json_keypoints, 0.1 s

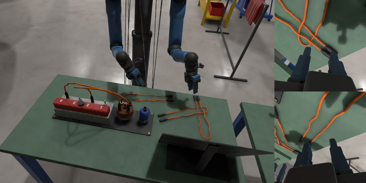R 454 -31 124, 9 53 -85, -74 -53 -41, 37. L 524 305 136, 16 25 -95, -89 -39 -25, 37. Base. Camera 1365 -100 930, -72 4 -70, 2 100 3
{"right": {"points": [443.4, -93.9, 225.0, 475.2, -15.6, 135.2, 433.4, -45.9, 111.9]}, "left": {"points": [504.7, 275.2, 250.3, 498.7, 294.2, 128.6, 549.2, 316.4, 142.9]}, "base": [0.0, 0.0, 0.000]}

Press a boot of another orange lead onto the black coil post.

{"right": {"points": [434.0, -121.4, 203.3, 457.0, -33.0, 120.5, 408.1, -55.1, 102.6]}, "left": {"points": [499.9, 219.1, 234.4, 489.4, 262.5, 119.4, 543.2, 275.1, 133.4]}, "base": [0.1, 0.2, 0.000]}
